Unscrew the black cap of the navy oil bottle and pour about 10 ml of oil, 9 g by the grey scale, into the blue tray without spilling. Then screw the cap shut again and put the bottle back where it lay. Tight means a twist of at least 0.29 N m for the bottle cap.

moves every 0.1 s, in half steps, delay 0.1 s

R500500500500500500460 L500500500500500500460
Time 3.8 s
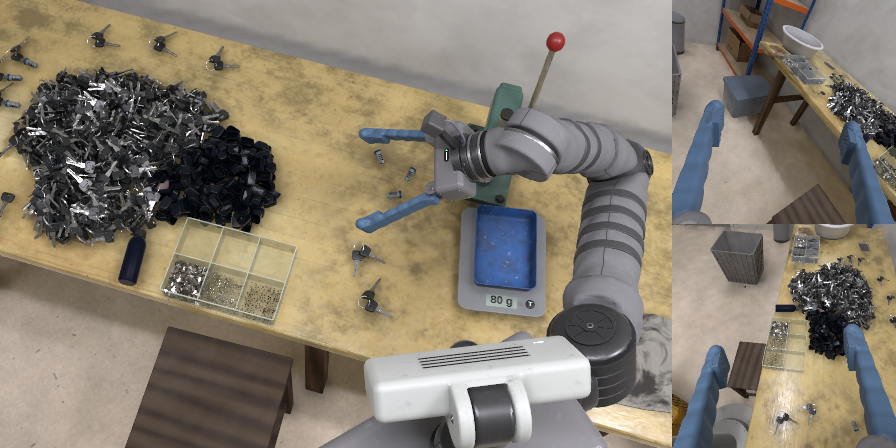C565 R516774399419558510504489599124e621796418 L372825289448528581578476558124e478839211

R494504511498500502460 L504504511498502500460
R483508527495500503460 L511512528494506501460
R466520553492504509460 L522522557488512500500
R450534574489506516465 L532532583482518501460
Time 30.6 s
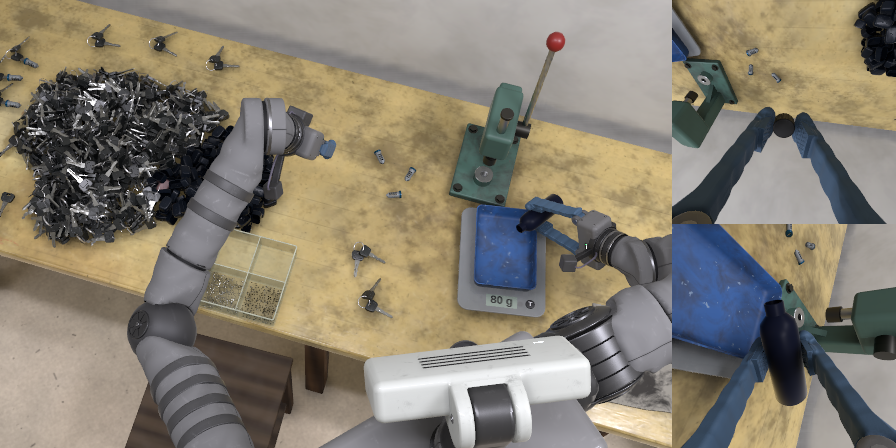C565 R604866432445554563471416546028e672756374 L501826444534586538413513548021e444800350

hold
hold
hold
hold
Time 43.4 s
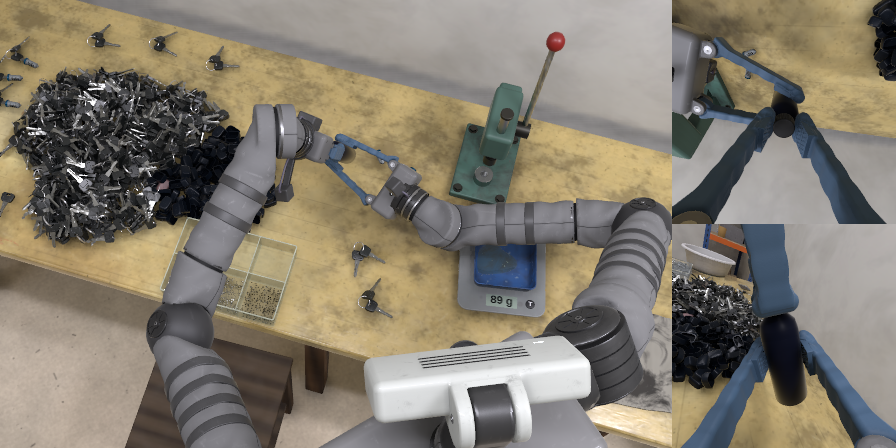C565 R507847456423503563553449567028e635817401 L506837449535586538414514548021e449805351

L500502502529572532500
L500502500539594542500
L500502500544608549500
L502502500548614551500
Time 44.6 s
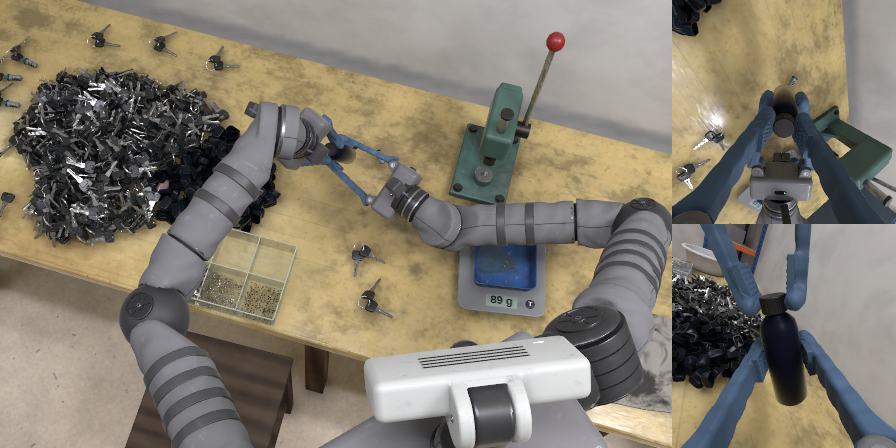C565 R507848456423503563553448567028e635817401 L506837449534586538569450552021e442790352

L500502500546616551500
L500502500546616551500
L500504500546616551500
L500504500548616551500
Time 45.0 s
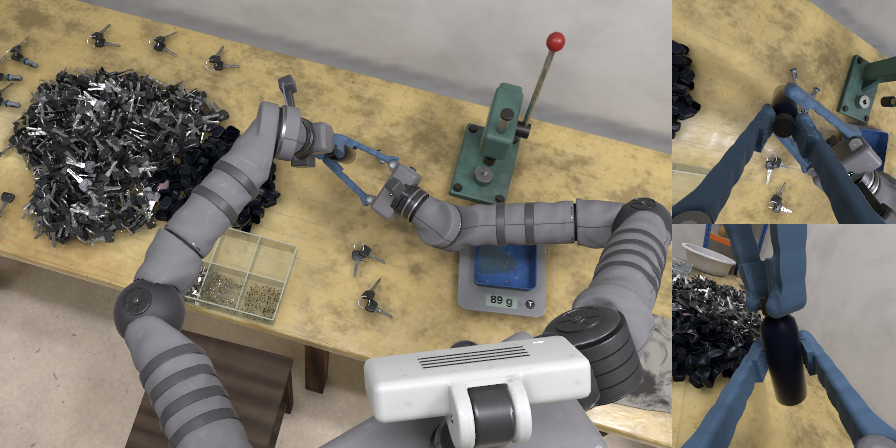C565 R507848456423503563553448567028e635817401 L506837449534586538594471482021e441786352

R500498500 L500504500548618551500
L500502500546616551500
L500502500542608548500
L500502500537596543500
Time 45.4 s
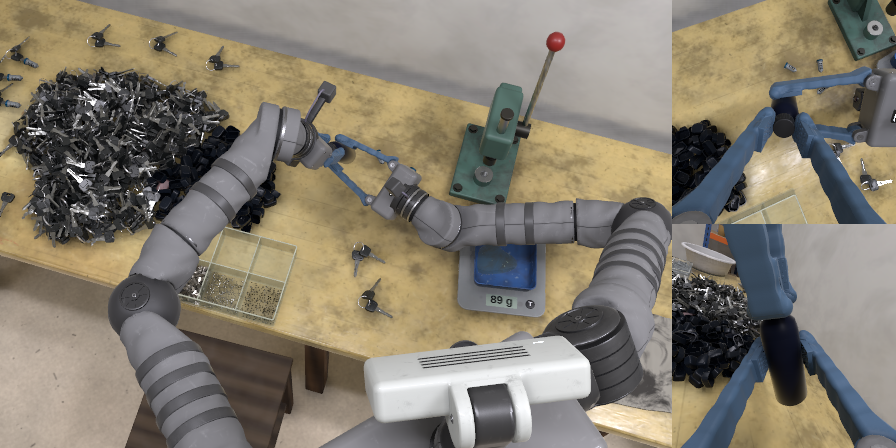C565 R507848456423503563553448567028e635817401 L506837449535586539562510422021e440782352

R500498500500500502500 L500504500532580536500
L500504500527568531500
L500504500522558526500
L500502500518550522500
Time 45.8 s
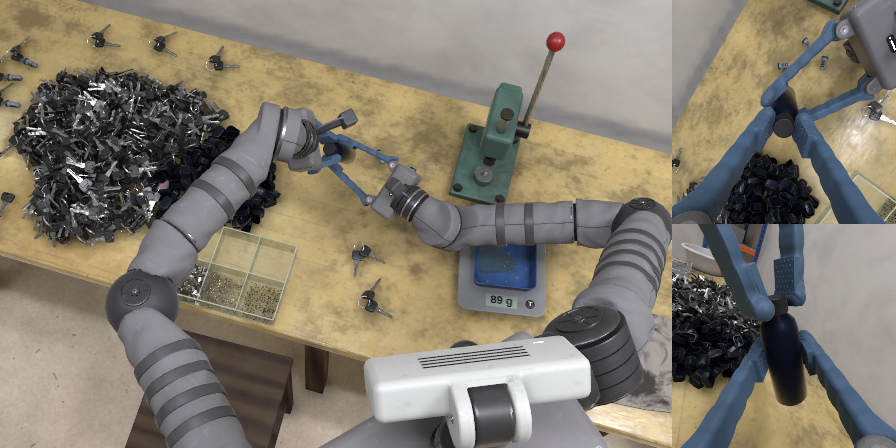C565 R507848456423503564553448567028e635818401 L506838449534586539512537408021e440779353

L500504500517542519500
L500504500515538517500
L500504500513534517500
L500504500510530514500
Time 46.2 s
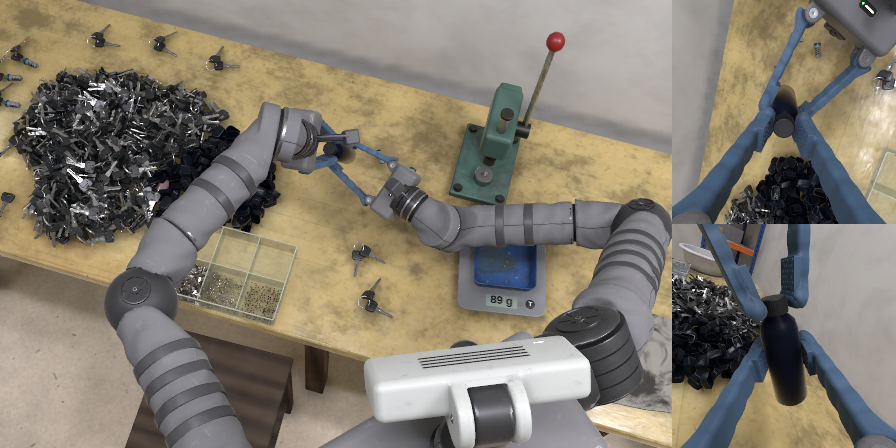C565 R507847456423502564554448566028e635818401 L506837449534586539483546413021e440778353

L500502500508522510500
L500502500505514507500
L500502500503510505500
L500504500503510505500
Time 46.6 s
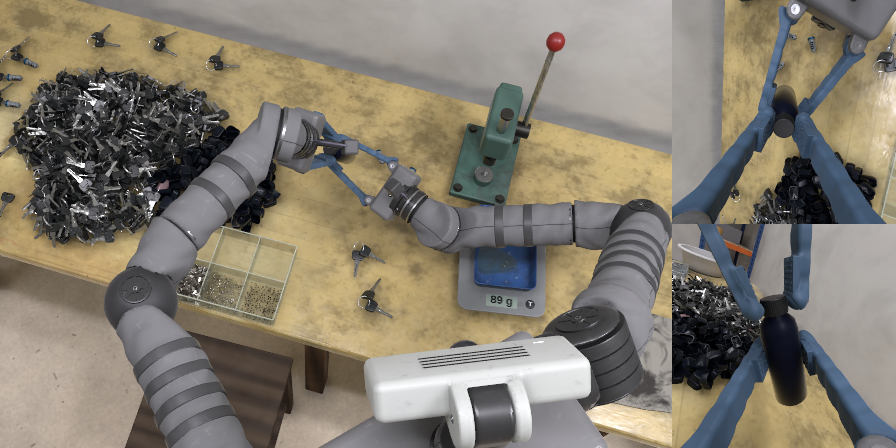C565 R507847456424502565555449566028e635818401 L506837449534586539469549419021e440777353

hold
L500504500503508505500
hold
L500502500
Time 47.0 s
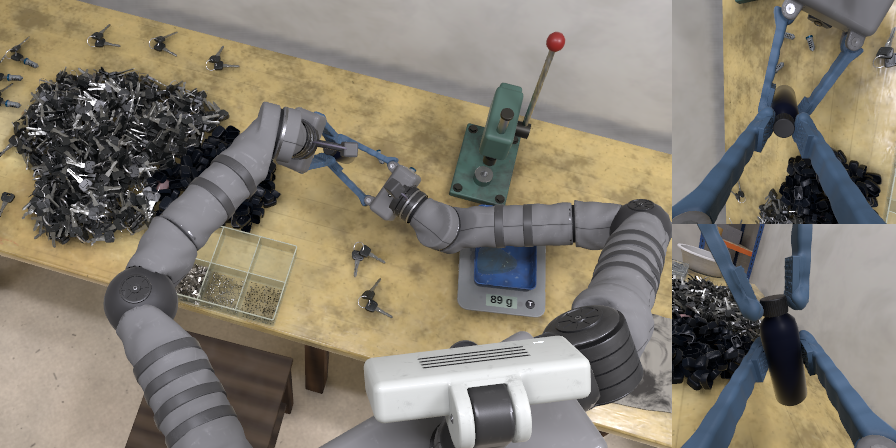C565 R507847456424502565555449566028e635818401 L506838449534586539466550420021e440777353

hold
hold
hold
hold
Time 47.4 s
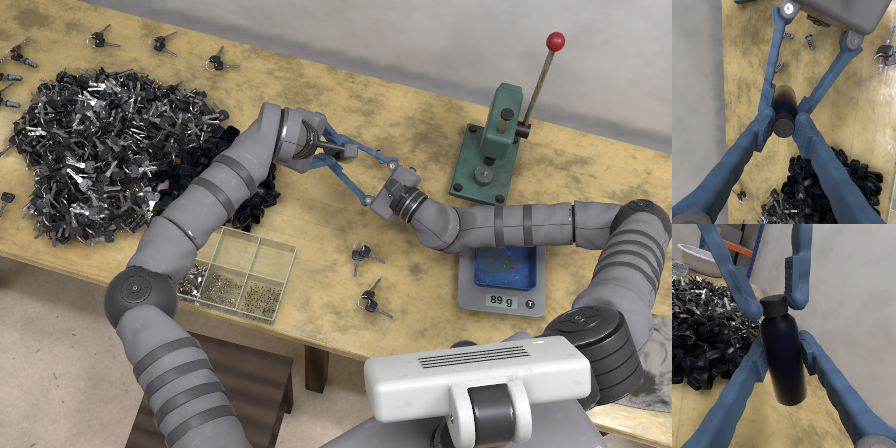C565 R507847456424502565555449566028e635818401 L506838449534586539465550421021e440777353

hold
hold
hold
L500502500500504502539
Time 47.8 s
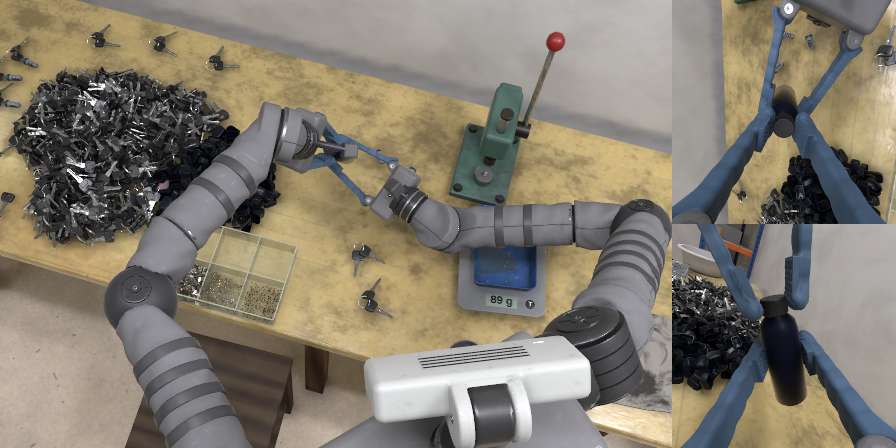C565 R507847456424502565555449566028e635818401 L506838449534586539465550421021e440777353

hold
hold
hold
hold
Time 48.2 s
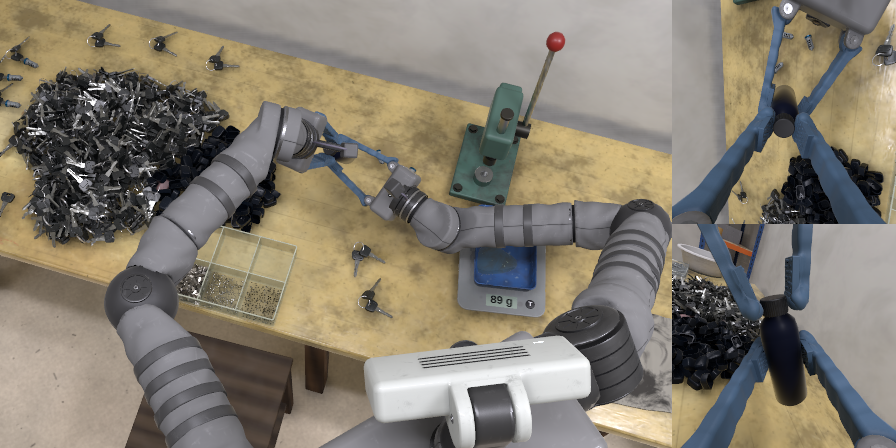C565 R507847456424502565555449566028e635818401 L506838449534586538464550421021e440777353

hold
hold
hold
L498498500
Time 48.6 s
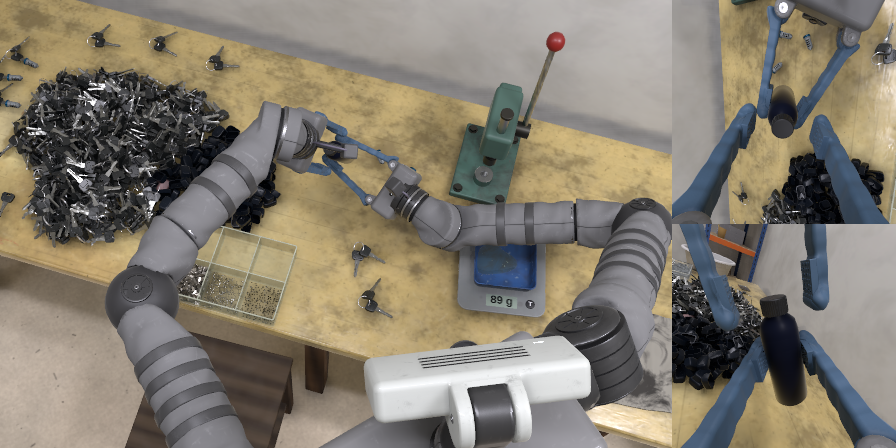C565 R507847456423503563553449567028e635817401 L506838449534586538463549421060e440777353

R498500500498500502500 L491482492498500500500
R494498497495500505500 L481462484496500499500
R491494496490500508500 L471456479493500493500
R487492496487500514500 L468464476489500482500
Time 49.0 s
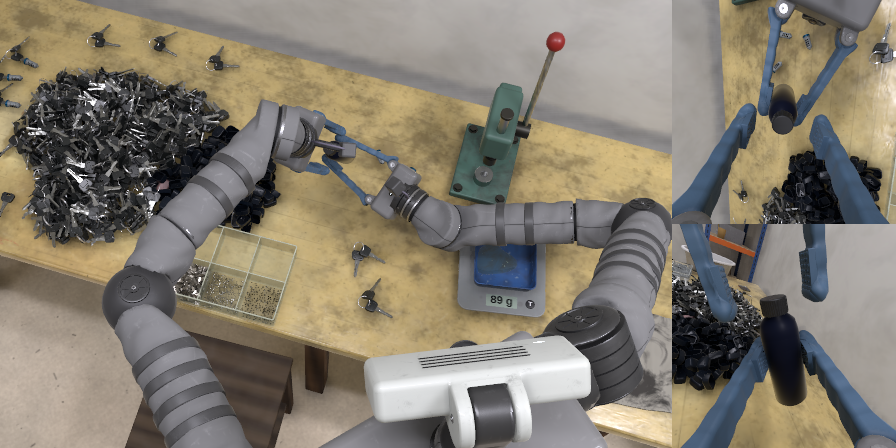C565 R507847456423503563554450568028e635818401 L505835448534586537463549421060e439775352

R483492495485498518500 L467480480486498475500
R479492494482498519500 L470490484485498473500
R479490494482498521500 L472498485483498472500
R477488494480500521500e484512501 L470498486483496472500
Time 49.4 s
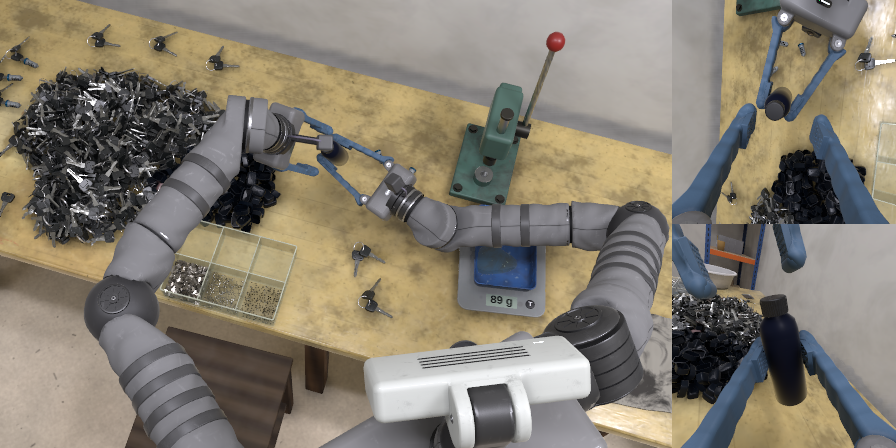C565 R504846455422501563558463573028e633821400 L499830444546584531470547417060e433777348

R477488494480500521500 L468496486482494474500
R478486496480500523500 L468494486484494475500
R479488494480498523500 L468490484484492475500
R479488494480498523500 L466488484484490475500
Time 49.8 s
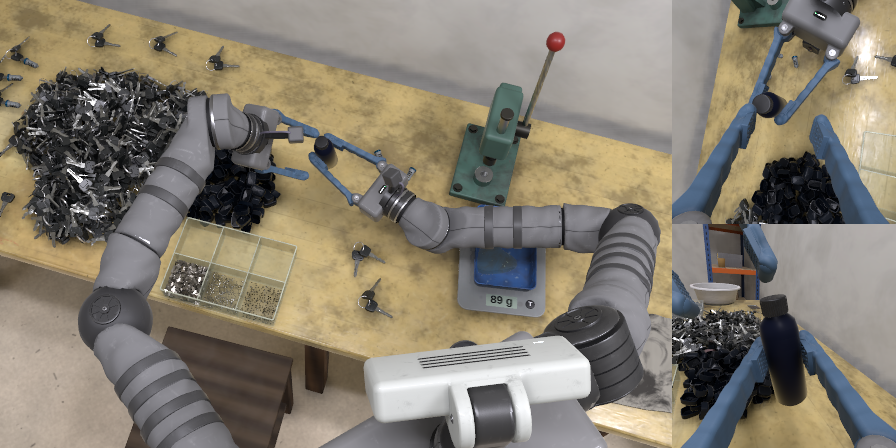C565 R500844454422499563561477576028e631822400 L494830442556579525478543412060e431780347

R477490494480498521500 L466486484484490475500
R477488494480500521500 L466484484484488475500
R477488494480500521500 L466484484484488475500
R479488494480500521500 L468482486486486475500
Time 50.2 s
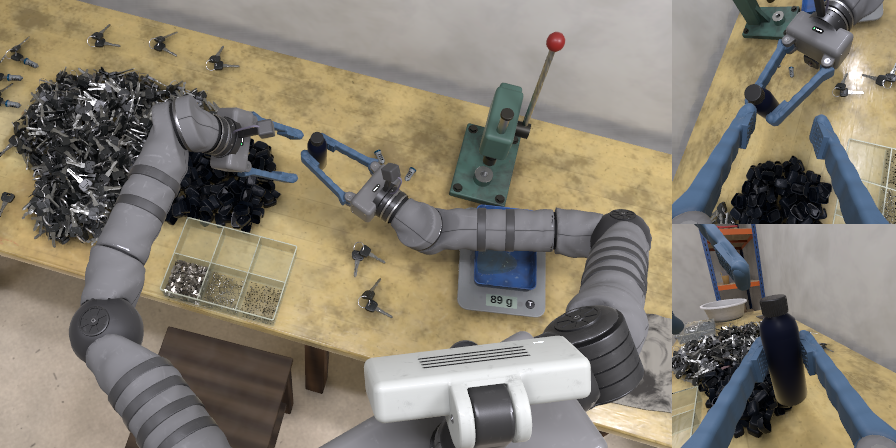C565 R496842453422496562562497578028e627827399 L488827439567571521492536407060e427783343

R479488494482498523500 L471486491486484475500
R479490494482498523500 L478492496486484477500
R477488494480498523500 L482500499488482477500
R477488494480500521500 L486504501488482477500
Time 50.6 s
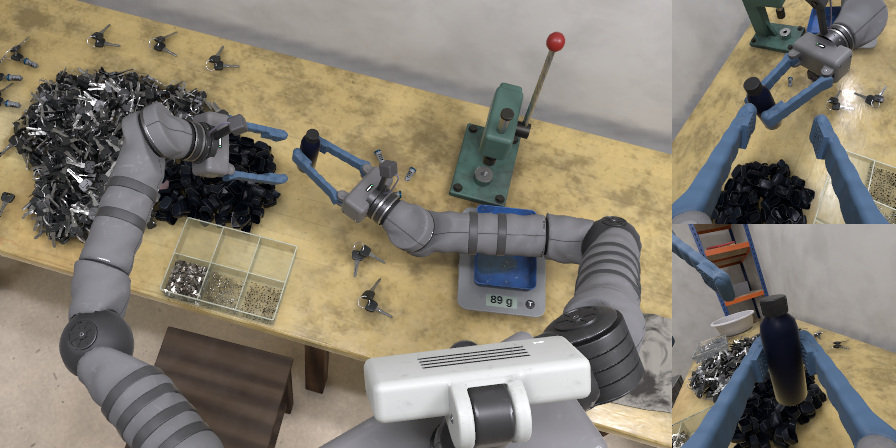C565 R493840452422493562561512578028e625830398 L484825437574564522503529404060e424786340

R479488494480500521500 L486506501490480478500
R479490494480500521500 L483508503490480478500
R478490496480498523500 L482506501491478480500
R477488494480498523500 L480506500491478480500
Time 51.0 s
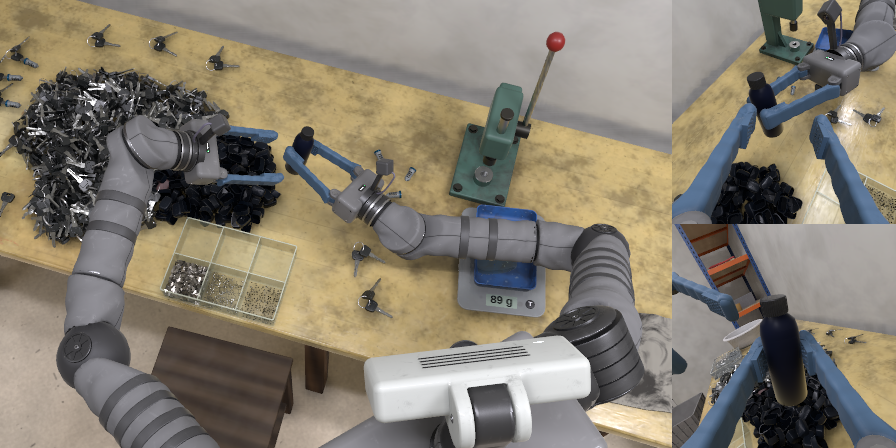C565 R489838451423491563558529576028e621834396 L481826437579556527517522404060e422791337

R479488494480498521500 L478506498491476480500
R479488494480500521500e475518491 L476506496493476480500
R479488494480500521500e475518491 L473506493493474482500
R477488494482500523500e474520489 L471502493495474483500
